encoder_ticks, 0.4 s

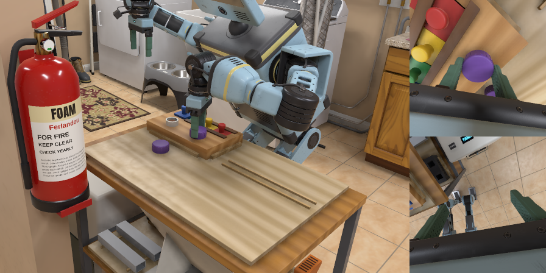R joints 155 59 -86 120 -61 108 -114, 394 -271 1016, 0 0 -100, 0 -100 0, 110. L joints 126 46 -80 122 97 -99 -157, 434 179 873, 0 0 -100, 81 58 0, 50. Torso joints 283. Base. Camera 1115 1125 1415, -54 -72 -44, -81 58 5
3808,2725,1074,3413,1358,3272,748,110,3485,2566,1137,3438,3150,926,262,50,283,0,0,2048

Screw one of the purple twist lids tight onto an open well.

3808,2724,1074,3413,1358,3272,748,110,3480,2564,1141,3438,3145,919,184,40,283,0,0,2048
